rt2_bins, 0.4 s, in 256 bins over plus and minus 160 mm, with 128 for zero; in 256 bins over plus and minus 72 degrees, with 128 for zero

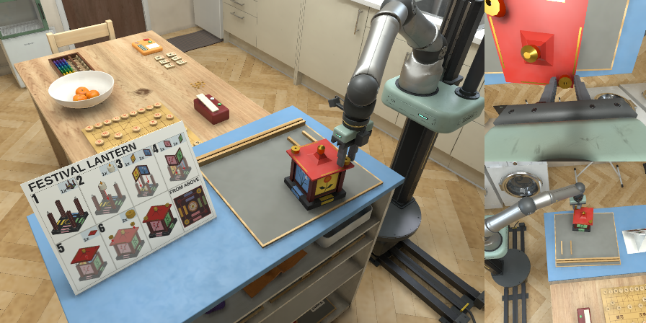R 670 194 157, 0 0 -100, -100 -1 0, 34. Base. Camera 1401 706 858, -44 -62 -65, -82 58 1

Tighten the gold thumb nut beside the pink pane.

0 129 129 155 129 114 151 108 128 128 128
